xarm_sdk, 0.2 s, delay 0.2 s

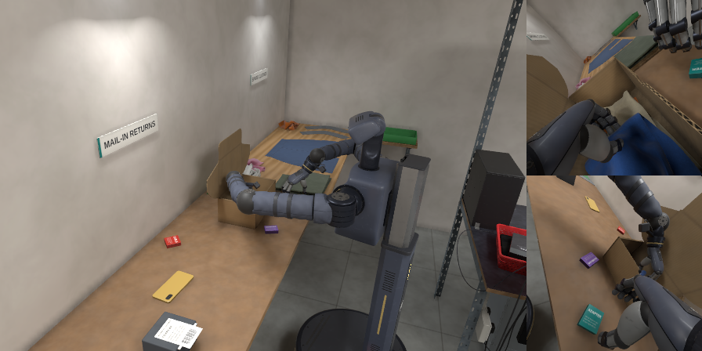R 405 -114 903, 0 0 -100, 65 76 0, 70, tips 15 4 125, 21 89 126, 4 89 126, -13 90 121, -27 90 108. L 620 -22 851, 3 -15 -99, -21 97 -15, 13, tips 15 -33 124, 22 -62 125, 4 -62 125, -12 -61 122, -28 -61 109. Base. Camera -299 1369 1742, 47 -78 -41, -85 -52 3
right.set_servo_cartesian([405.1, -114.1, 902.5, -179.8, 0.0, 139.2])
right.set_gripper_position(618)
right.move_thumb(14.7, 4.3, 124.8)
right.move_index(20.9, 89.3, 125.8)
right.move_middle(3.9, 88.9, 125.6)
right.move_ring(-12.8, 90.0, 121.1)
right.move_little(-27.4, 90.4, 108.3)
left.set_servo_cartesian([620.1, -21.6, 851.2, -171.4, 0.0, -167.8])
left.set_gripper_position(119)
left.move_thumb(15.1, -33.5, 124.1)
left.move_index(21.5, -62.2, 125.2)
left.move_middle(3.7, -61.7, 125.4)
left.move_ring(-12.4, -60.8, 121.8)
left.move_little(-27.8, -61.3, 109.0)
base.move(0.0, 0.0, 0.0)

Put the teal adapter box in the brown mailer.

right.set_servo_cartesian([405.0, -113.9, 902.6, -179.8, 0.0, 139.2])
right.move_thumb(15.1, 4.2, 125.0)
right.move_index(20.9, 89.5, 125.8)
right.move_middle(3.9, 89.1, 125.6)
right.move_ring(-12.8, 90.1, 121.1)
right.move_little(-27.4, 90.6, 108.2)
left.set_servo_cartesian([620.5, -25.7, 852.2, -170.6, -0.2, -167.8])
left.set_gripper_position(239)
left.move_thumb(15.0, -24.6, 124.1)
left.move_index(21.3, -68.9, 125.2)
left.move_middle(3.8, -69.1, 125.1)
left.move_ring(-12.4, -69.7, 121.8)
left.move_little(-27.5, -71.8, 109.1)
base.move(0.1, 0.0, 0.0)
